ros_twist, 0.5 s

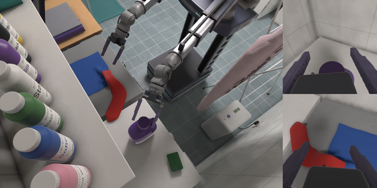R 792 55 1099, 71 22 -67, 29 -96 0, 80. L 845 485 1176, 78 53 -34, 56 -83 0, 80. Camera 975 641 1963, -23 -32 -92, -83 55 2

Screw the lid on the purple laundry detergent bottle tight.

right_twist: {linear: {x: 0.001, y: 0.001, z: -0.099}, angular: {x: 0.00, y: 0.00, z: 0.00}}
right_gripper: {position: 0.080}
left_twist: {linear: {x: 0.000, y: -0.001, z: -0.098}, angular: {x: 0.00, y: 0.00, z: 0.00}}
left_gripper: {position: 0.080}
